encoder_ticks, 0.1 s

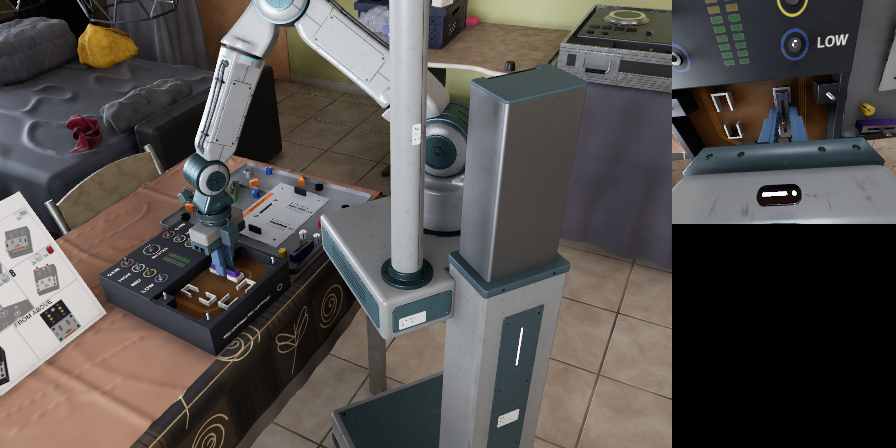R joints -44 46 28 116 -45 29 -109, 239 414 71, 1 0 -100, 56 -83 0, 15. Torso joints 548. Base. Camera -800 527 842, 78 -28 -56, -37 -93 -6
1546,2574,2367,3364,1534,2378,811,15,548,0,0,2048

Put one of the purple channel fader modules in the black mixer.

1544,2576,2364,3364,1532,2375,813,27,548,0,0,2048
